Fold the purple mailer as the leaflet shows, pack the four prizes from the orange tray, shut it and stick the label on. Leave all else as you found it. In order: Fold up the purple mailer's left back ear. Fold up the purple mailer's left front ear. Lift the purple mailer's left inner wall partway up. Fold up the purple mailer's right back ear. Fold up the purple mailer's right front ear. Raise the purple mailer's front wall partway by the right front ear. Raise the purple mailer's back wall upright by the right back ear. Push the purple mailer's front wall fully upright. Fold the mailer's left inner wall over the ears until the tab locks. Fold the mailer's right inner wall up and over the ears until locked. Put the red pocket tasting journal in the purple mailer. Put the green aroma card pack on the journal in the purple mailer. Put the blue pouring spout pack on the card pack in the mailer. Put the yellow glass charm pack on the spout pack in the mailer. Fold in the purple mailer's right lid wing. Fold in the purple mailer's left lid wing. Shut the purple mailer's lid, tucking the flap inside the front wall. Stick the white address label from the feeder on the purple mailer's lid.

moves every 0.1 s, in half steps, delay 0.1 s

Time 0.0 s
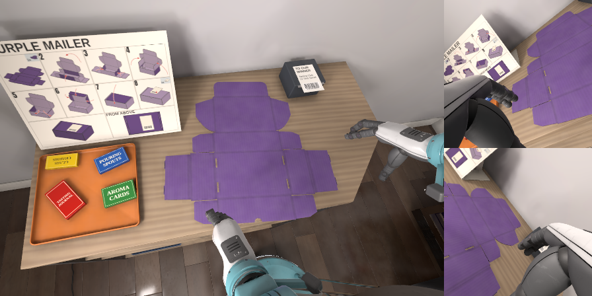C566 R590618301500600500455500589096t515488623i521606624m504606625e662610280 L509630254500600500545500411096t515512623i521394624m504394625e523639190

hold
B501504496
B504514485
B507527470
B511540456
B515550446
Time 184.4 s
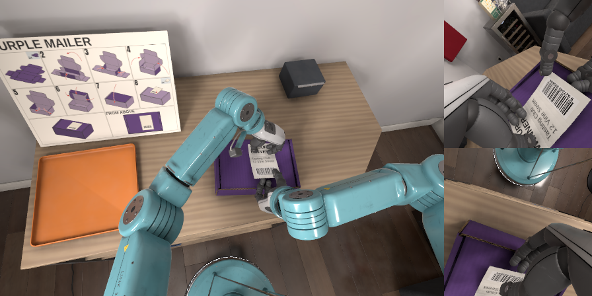C566 R540645293513549586466584457032t515524625i521570625m504571625e608599279 L538649317500600501400500495025t515473624i522433625m504433625e472617264

R522476474m500513500 L500512500
R555470484 L501500501
R583468498 L510492501
R596470505 L518492501
R598478515t500499500 L517500500t501500500m500501500
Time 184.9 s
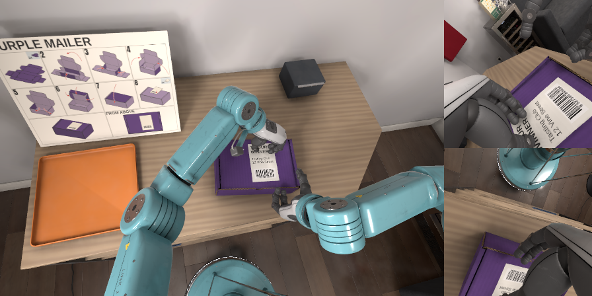C566 R553638289513549586466584457062t515508625i521585625m504586625e617596277 L539649317500600500400500495026t514473624i522433625m504431626e472617265

R596488530 L508514500m500502499
R595494543 L503518500
R595496546 Lm500501500
R595498546 L497506497t501500500
R595498546 L491494492m500501500
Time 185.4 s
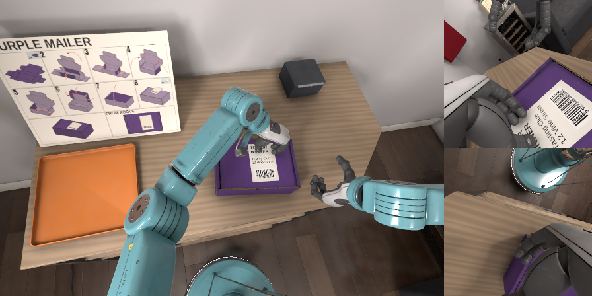C566 R578635298513549586466584457063t515508625i521586625m504586625e645591262 L541649317500600500400500495026t514473624i522433625m504433625e474616265

R595496546 L480490475
R595494543 L467494454
R575496532 L469508455
R537498517 L481518476
L494518494
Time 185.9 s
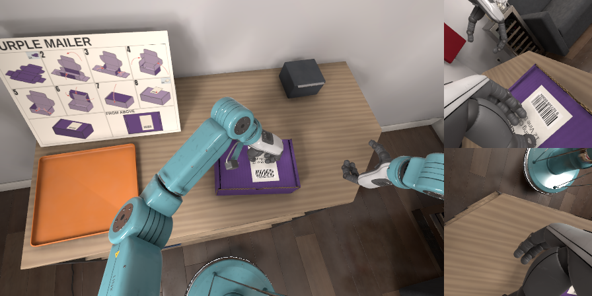C566 R601634308513549586466584457063t515508625i521586625m504586625e659587244 L535649309500600500400500495025t515473624i522433625m504433625e466622261

L499512501
L501504499
L507492496m500499500
L520488486
L537494474
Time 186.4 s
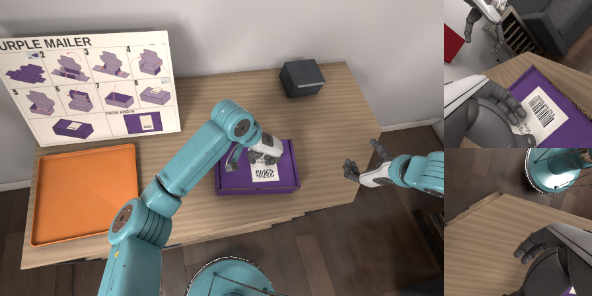C566 R601634309513549586466584457063t515508625i521586625m504586625e660587243 L536649308500600500400500495025t515474624i522433625m504433625e466623261

L535508473
L520518486
L504518496
L499512501
L496504499
